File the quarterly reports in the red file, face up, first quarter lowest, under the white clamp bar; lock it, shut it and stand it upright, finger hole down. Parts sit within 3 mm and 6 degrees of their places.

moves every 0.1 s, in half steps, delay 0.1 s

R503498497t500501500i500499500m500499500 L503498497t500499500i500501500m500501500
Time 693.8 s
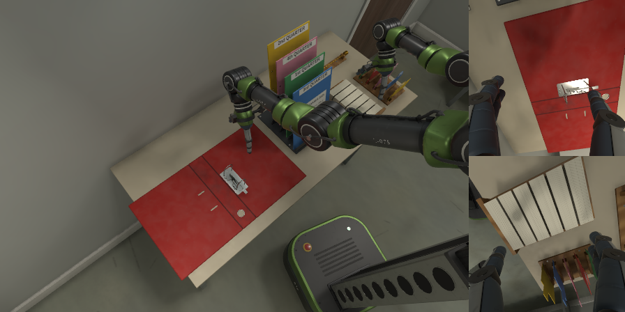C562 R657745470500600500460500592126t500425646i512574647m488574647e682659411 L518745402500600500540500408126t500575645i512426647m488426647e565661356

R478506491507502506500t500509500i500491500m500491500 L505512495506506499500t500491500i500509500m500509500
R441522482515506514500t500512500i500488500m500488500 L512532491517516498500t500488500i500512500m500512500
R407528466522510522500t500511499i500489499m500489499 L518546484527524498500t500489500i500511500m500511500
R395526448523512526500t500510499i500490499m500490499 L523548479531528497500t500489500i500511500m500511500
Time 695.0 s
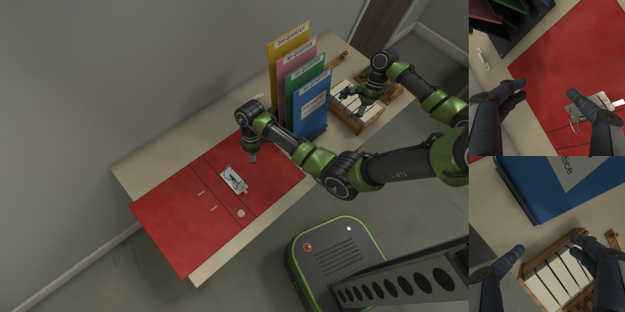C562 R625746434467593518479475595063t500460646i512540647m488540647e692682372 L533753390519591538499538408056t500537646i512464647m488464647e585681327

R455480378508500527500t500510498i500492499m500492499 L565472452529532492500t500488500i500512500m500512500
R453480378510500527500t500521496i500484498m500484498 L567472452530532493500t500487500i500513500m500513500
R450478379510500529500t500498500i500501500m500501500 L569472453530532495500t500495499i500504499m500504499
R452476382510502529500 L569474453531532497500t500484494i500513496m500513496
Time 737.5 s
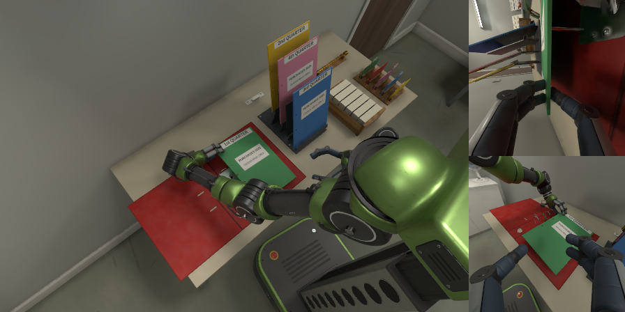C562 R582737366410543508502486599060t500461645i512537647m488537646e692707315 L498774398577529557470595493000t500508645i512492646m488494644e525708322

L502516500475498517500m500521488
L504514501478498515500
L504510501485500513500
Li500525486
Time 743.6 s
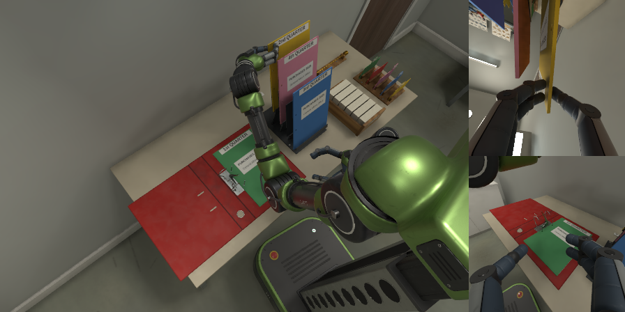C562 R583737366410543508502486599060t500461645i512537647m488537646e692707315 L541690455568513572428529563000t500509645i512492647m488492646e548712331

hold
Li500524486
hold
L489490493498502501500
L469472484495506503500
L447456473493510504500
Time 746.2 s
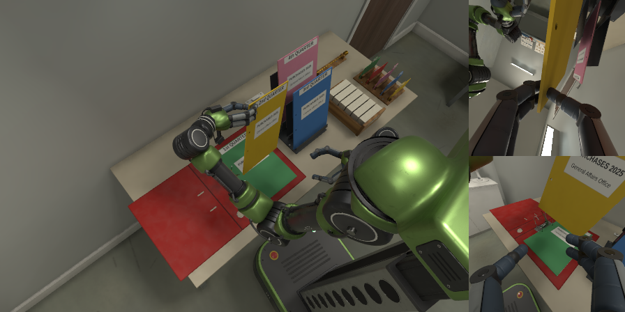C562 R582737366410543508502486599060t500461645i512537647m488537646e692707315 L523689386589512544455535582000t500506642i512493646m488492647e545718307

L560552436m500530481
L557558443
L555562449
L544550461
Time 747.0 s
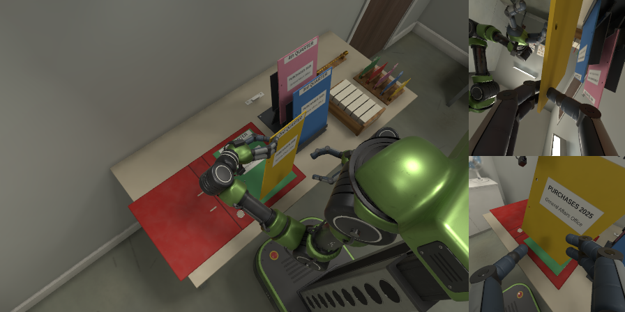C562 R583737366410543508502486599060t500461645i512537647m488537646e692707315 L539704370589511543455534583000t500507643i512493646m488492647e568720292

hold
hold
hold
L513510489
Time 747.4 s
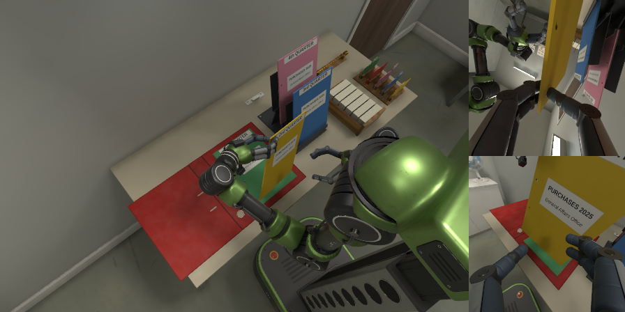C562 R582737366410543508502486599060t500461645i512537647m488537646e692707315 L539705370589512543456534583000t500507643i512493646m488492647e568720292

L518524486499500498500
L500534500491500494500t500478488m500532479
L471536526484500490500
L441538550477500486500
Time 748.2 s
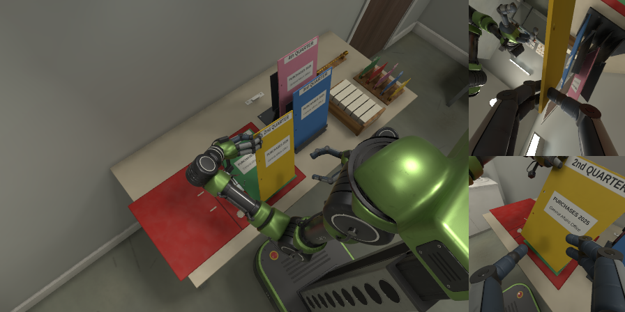C562 R582737366410543508502486599060t500461645i512537647m488537646e692707315 L527716380589510543458554573000t500507643i512492646m488493647e558720298

L430566553462480495500
L436568546463478493500
L441570542461478491500
L444572536462480489500
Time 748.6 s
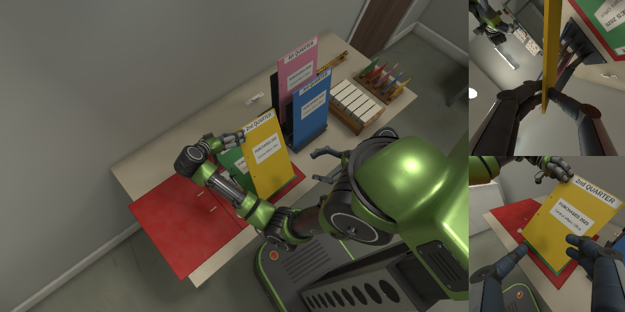C562 R582737366410543508502486599060t500461645i512537647m488537646e692707315 L513730390584517551454572552000t500508643i512492646m488494646e546718306

L447576533462480489500t500476487i500526484m500529481
L452578530461482491500
L457582525461482491500
L464586520462484489500
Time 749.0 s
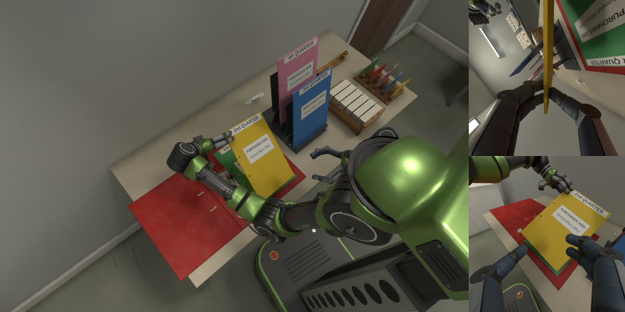C562 R582737366410543508502486599060t500461645i512537647m488537646e692707315 L504743396580523556455585529000t500508644i512492646m488495646e539715311

L470590515462486485500
L475590511465490482500
L478590507470492479500
L483584504474494479500
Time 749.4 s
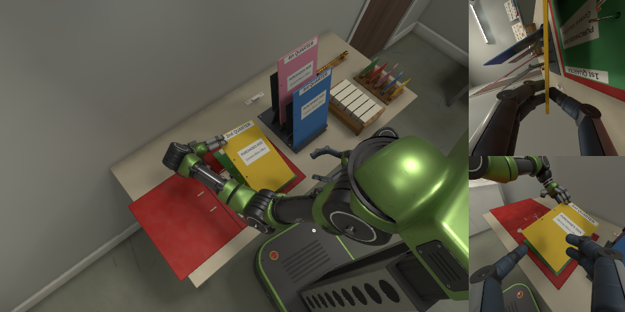C562 R582737366410543508502486599060t500461645i512537647m488537646e692707315 L499759398579526556464593508000t500509644i512492646m488495645e531711318

L485574501478496480500
L492548498
L499522498493498494500
hold
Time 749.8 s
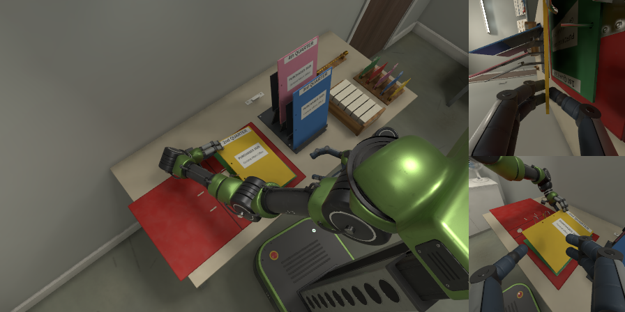C562 R582737366410543508502486599060t500461645i512537647m488537646e692707315 L497769399580523555473596498000t500509644i512492646m488495645e523706323

L502498499m500527482
L502498499500500502500
hold
L502498500502502500500
L504498499506502499500
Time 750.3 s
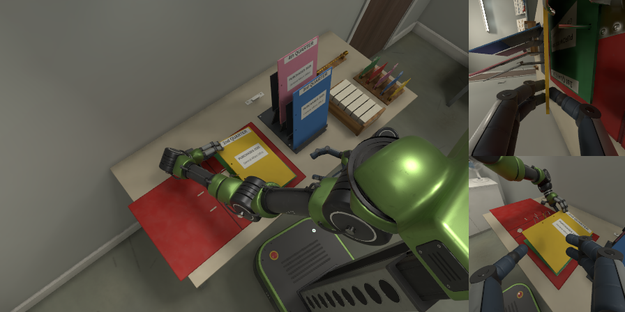C562 R582737366410543508502486599060t500461645i512537647m488537646e692707315 L497769399580524555473596497000t500509644i512492646m488495645e523706323

L506498499511502498500
L507498497513502499500
L507498497511504498500
L504498499506502499500
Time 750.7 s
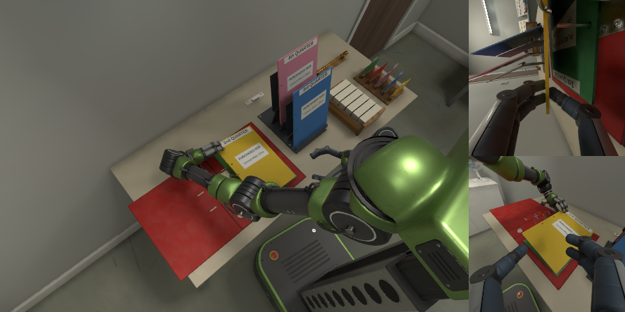C562 R582737366410543508502486599060t500461645i512537647m488537646e692707315 L498769399581520556474597503000t500509644i512492646m488495645e522706323

hold
hold
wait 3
L504498499
hold
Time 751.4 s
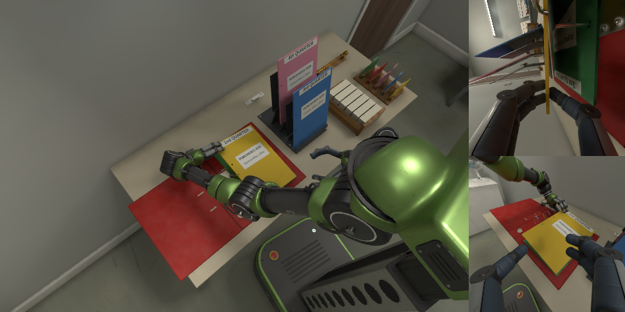C562 R582737366410543508502486599060t500461645i512537647m488537646e692707315 L498769399581518555475597505000t500509644i512492646m488495645e522706323

hold
hold
L502500500504502499500
L504502501507502497500
L504502501509502496500
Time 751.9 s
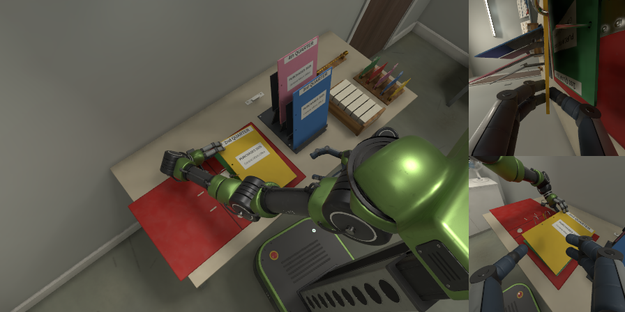C562 R582737366410543508502486599060t500461645i512537647m488537646e692707315 L498769399582517555475597506000t500509644i512492646m488495645e521705323

L504504499509502496500
L501502496507500497500
L497502493502496499500
L497506493495494505500
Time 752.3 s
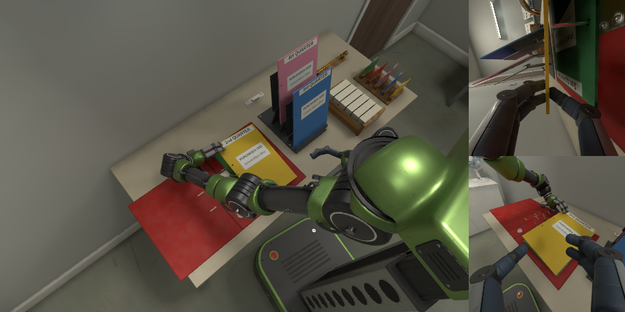C562 R582737366410543508502486599060t500461645i512537647m488537646e692707315 L498770399582513555478597511000t500509644i512493646m488495645e519704324

L499510496486494509500
L500512500480496514500
L502512500478496513500
L502514500480496516500t500474485i500526484m500526483
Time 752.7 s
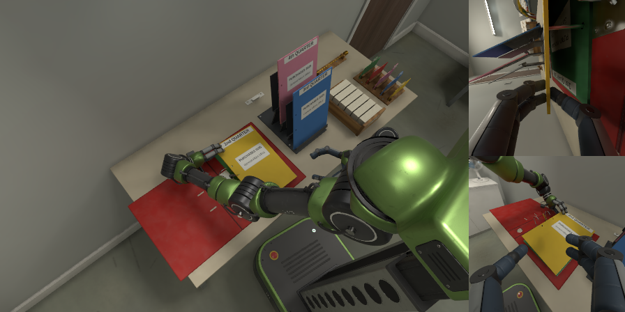C562 R582737366410543508502486599060t500461645i512537647m488537646e692707315 L498772398580520557474596504000t500509644i512493646m488495645e522706323

L502514500480496516500
L502512500480496516500
L502510500480498516500
L504510501480498516500
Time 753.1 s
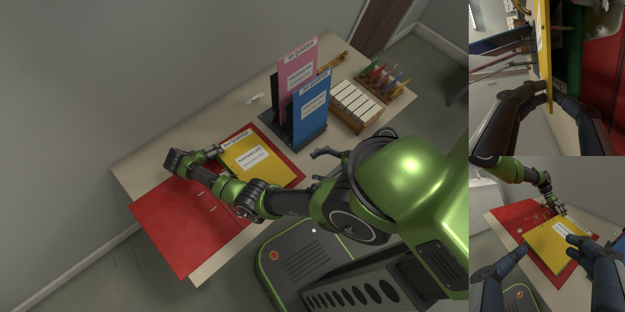C562 R582737366410543508502486599060t500461645i512537647m488537646e692707315 L498775398577533555466594491000t500510645i512493646m488496645e526708322

L504512499482498516500
L504508499487498513500t500472484m500524485
hold
Lt500471483i500524486
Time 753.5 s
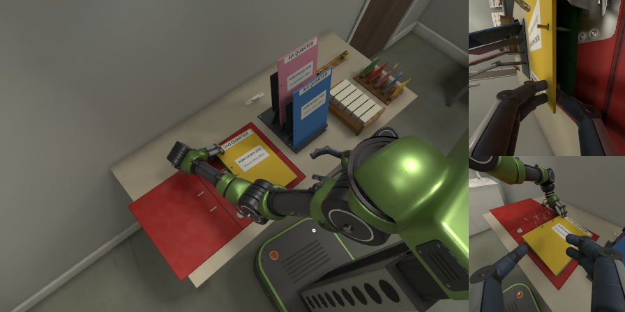C562 R582737366410543508502486599060t500461645i512537647m488537646e692707315 L498777398572546552458588480000t500511645i512494645m488496645e530710322

hold
hold
hold
L500498498494500509500t500477487i500518490m500518489
L499498498488498518500t500492497i500506497m500507497
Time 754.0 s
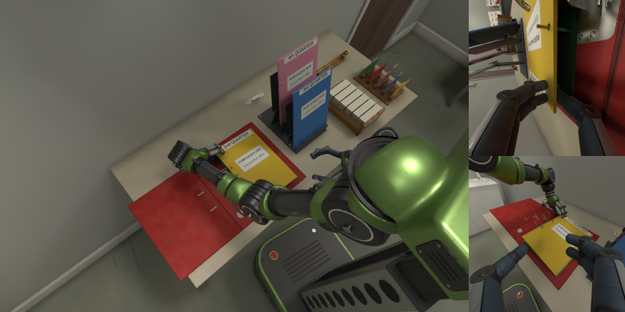C562 R582737366410543508502486599060t500461645i512537647m488537646e692707315 L498777398572546551457588480000t500511646i512494645m488496645e530710322

L499498498484498525500t500501500i500499500m500499500
L499498498483498529500t500502500i500498500m500498500
L499498498483498529500t500502499i500497500m500497500
L497498495483498527500t500503499i500496500m500496500
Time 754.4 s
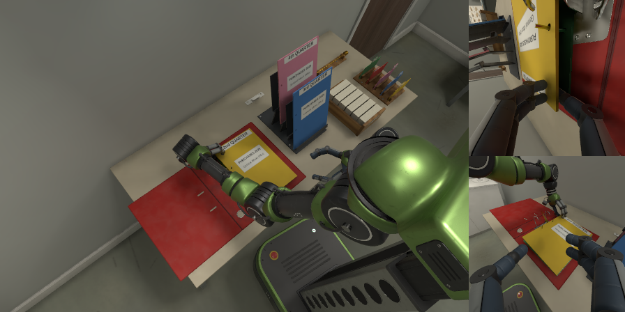C562 R582737366410543508502486599060t500461645i512537647m488537646e692707315 L497778398563562547444578471006t500515646i512491645m488493645e535712321

L487498487488498518500t500506499i500490501m500488501
L474496478t500506499i500490501m500488501
L467484474t500505499i500493501m500492501
L469466474t500503500
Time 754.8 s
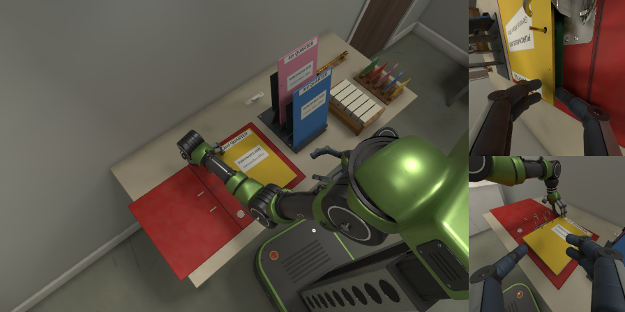C562 R583737366410543508502486599060t500461645i512537647m488537646e692707315 L494778396557569544439572466022t500522645i512482646m488483646e536713320

L476438480t500499500
L487418487502500500500t500497500i500503500m500502500
L503408495510502502500t500496500
L522414503518506504500t500496500
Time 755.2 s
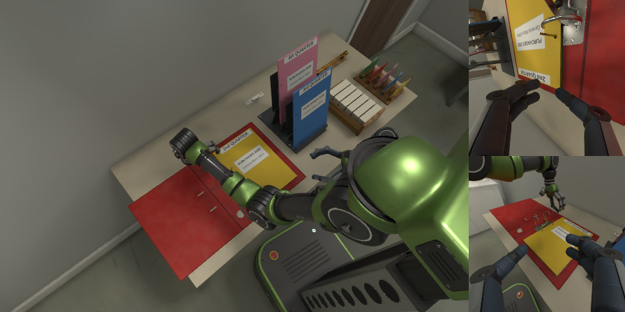C562 R582737366410543508502486599060t500461645i512537647m488537646e692707315 L490767393557569544439572467022t500521645i512482647m488483646e535713319

L542426512527510506500t500498500
L557438520535512506500t500492497i500507498m500507498
L567444522541514508500t500499500i500502500m500501500
L571448523543514508500t500494498i500505498m500505499
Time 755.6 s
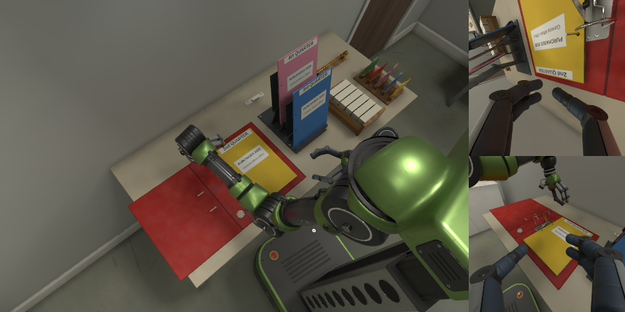C562 R582737366410543508502486599060t500461645i512537647m488537646e692707315 L498754396557563553434573485011t500515644i512487646m488487645e543716313

L573448521543514510500t500502502i500497501m500497501
L575446520545514511500m500497501
L575444520545514511500
L576442518545514509500
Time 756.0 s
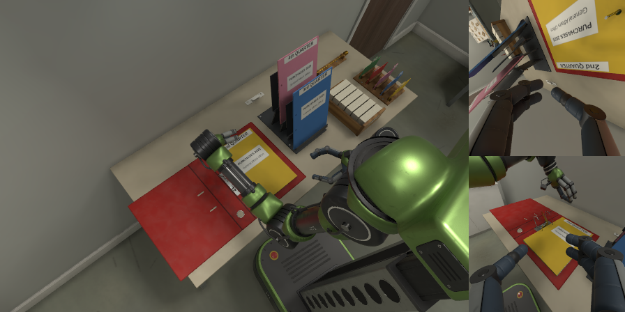C562 R582737366410543508502486599060t500461645i512537647m488537646e692707315 L511745400558552563429570509014t500516645i512485646m488485646e553719305

L576442518545514509500t500501500
L574442516545512511500
L576440516545512511500
L574440516545512511500
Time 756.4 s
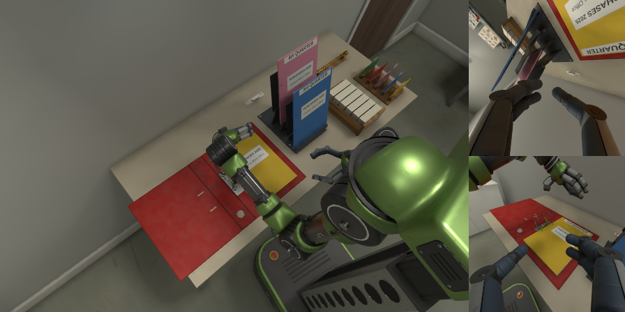C562 R582737366410543508502486599060t500461645i512537647m488537646e692707315 L522736403560540569427561529016t500517645i512485646m488484646e559720299

L576438516543514510500
L575438514543514510500
L577438514543514510500
L576440516543512510500
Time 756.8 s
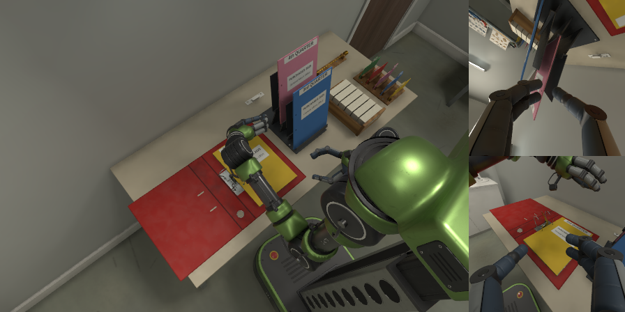C562 R583737366410543508502486599060t500461645i512537647m488537646e692707315 L537724406565524572426545551016t500517645i512485646m488484646e567720291

L576448526537512509500
L580460535529510507500
L583474550520506503500
L581488558
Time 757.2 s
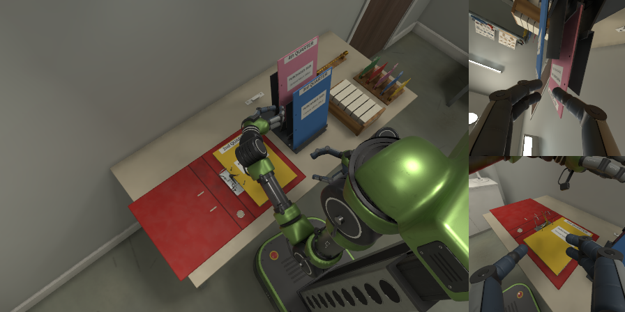C562 R583737366410543508502486599060t500461645i512537647m488537646e692707315 L549716411568515572428531562016t500517645i512485646m488484646e568720288

L559494545
hold
hold
hold
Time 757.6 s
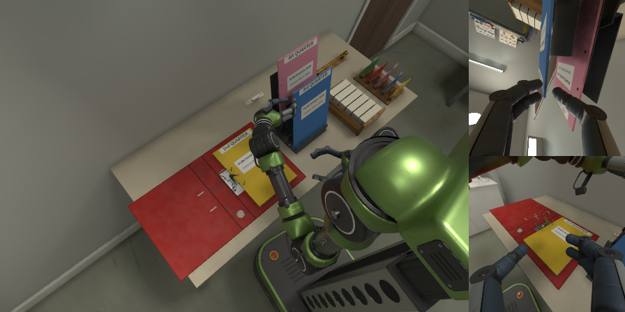C562 R583737366410543508502486599060t500461645i512537647m488537646e692707315 L558715418568512572428530563016t500517645i512484646m488484646e567720289

L500500498
hold
L507500506
L519500515
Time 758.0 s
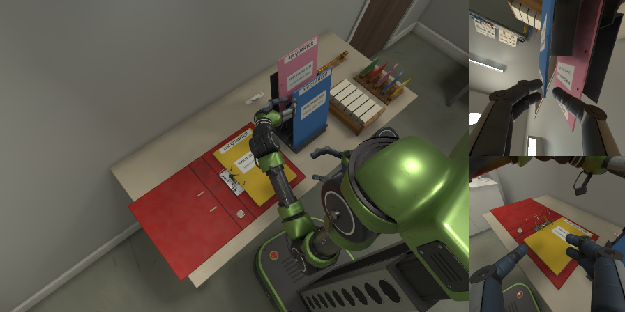C562 R583737366410543508502486599060t500461645i512537647m488537646e692707315 L558716418568512572428530563016t500517645i512484646m488484646e566720289

L531498524
L536500529
L533500526t500495500i500505500m500504500
L524500520
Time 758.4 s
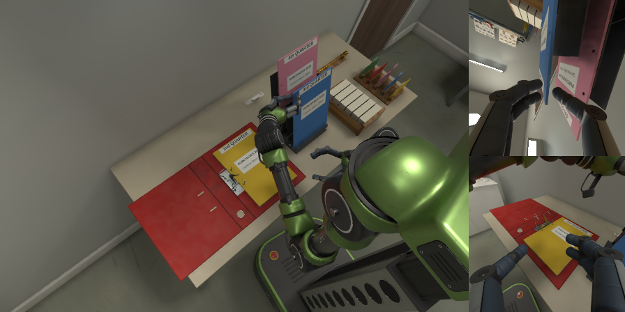C562 R583737366410543508502486599060t500461645i512537647m488537646e692707315 L563716422568512572428530563014t500516645i512485647m488485646e565720291

L516498512t500495500i500505500m500505500
L513498507t500495500i500505500m500505500
L509498504t500495500i500505500m500505500
Lt500495500i500505500m500505500
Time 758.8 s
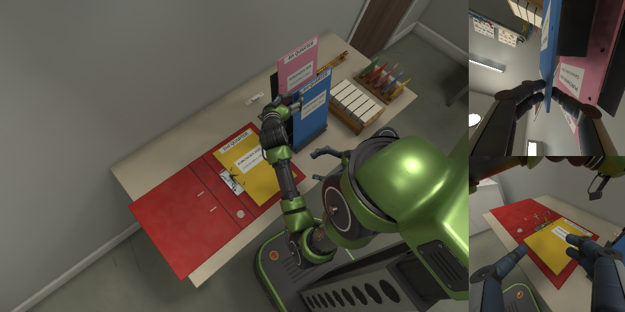C562 R583737366410543508502486599060t500461645i512537647m488537646e692707315 L566716424568512572428530563003t500510646i512491647m488490647e565721292

Lt500500499i500500499m500502500
Lt500487493i500510495m500509495
Lt500475485i500519490m500518490
Lt500468479i500526486m500524486
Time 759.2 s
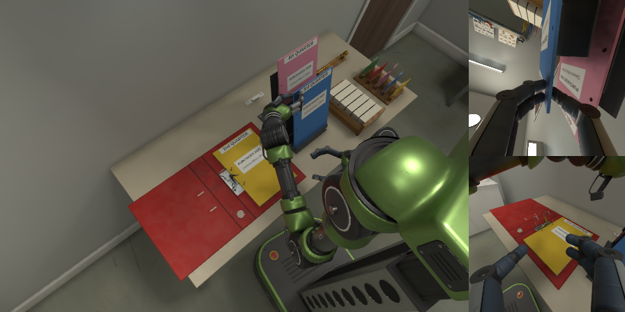C562 R583737366410543508502486599060t500461645i512537647m488537646e692707315 L566716425568512572428530563000t500509645i512492646m488492646e565721292

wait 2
Lt500470480
hold
L498500500
L496500499
hold
L499500498
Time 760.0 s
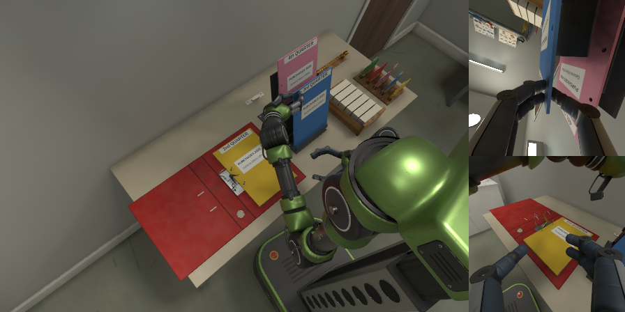C562 R583737366410543508502486599060t500461645i512537647m488537646e692707315 L566716425568512572428530563000t500508644i512493646m488493646e565721293

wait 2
L483476494497504503500
L464454485494510507500
L451436472494516507500
L447434457495520505500
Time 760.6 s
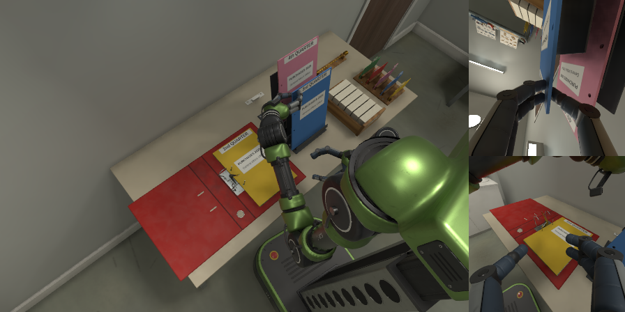C562 R583737366410543508502486599060t500461645i512537647m488537646e692707315 L563713424570514570429530564000t500508644i512493646m488493646e564721294

L448440432496526499500
L447446411499530496500
L450454392500532492500
L451458384502532490500t500472482i500525486m500525486
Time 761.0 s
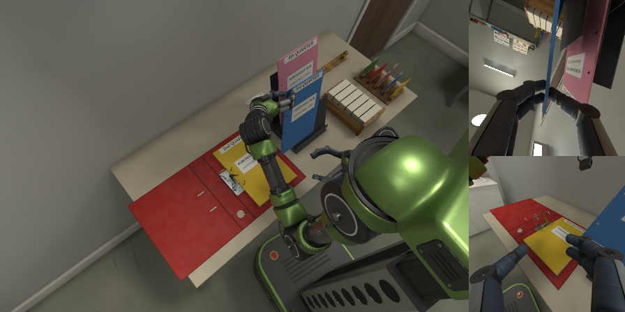C562 R583737366410543508502486599060t500461645i512537647m488537646e692707315 L553702412580517558440532574000t500507644i512493646m488492646e561720299

L455470378502528490500
L458482375502522492500
L460498371501514494500t500473483m500527484
L462510372
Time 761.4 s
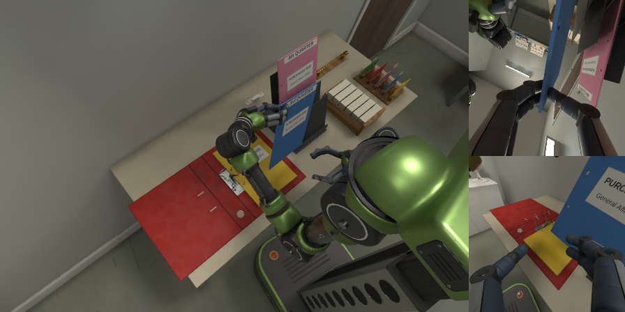C562 R582737366410543508502486599060t500461645i512537647m488537646e692707315 L545697391588513546453534582000t500506643i512493646m488491647e562720296

L466526383500504498500
L470538402
L480532438
hold
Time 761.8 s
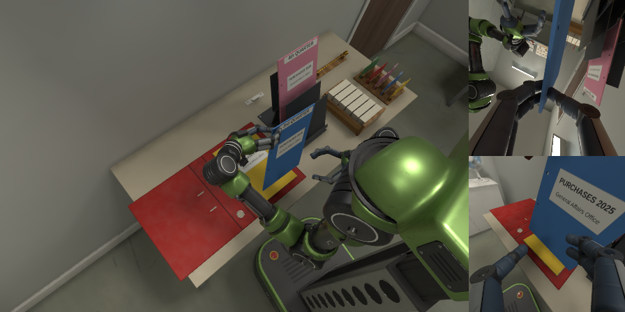C562 R583737366410543508502486599060t500461645i512537647m488537646e692707315 L539702372589512544455534583000t500506643i512493646m488491647e567720293

hold
hold
L502500499500502498500t500474484m500528483
hold
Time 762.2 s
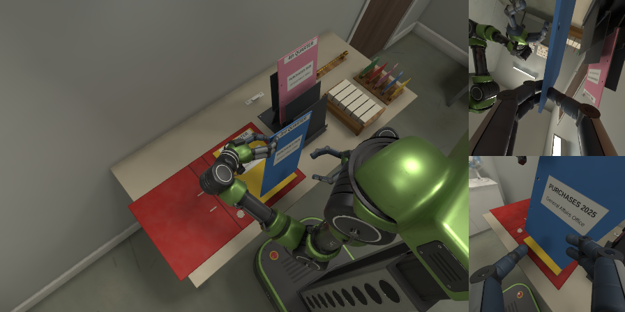C562 R582737366410543508502486599060t500461645i512537647m488537646e692707315 L539703370589512544455534583000t500507643i512493646m488491647e568720292

hold
L498516491
L493534488498498500500
L476544505491498496500
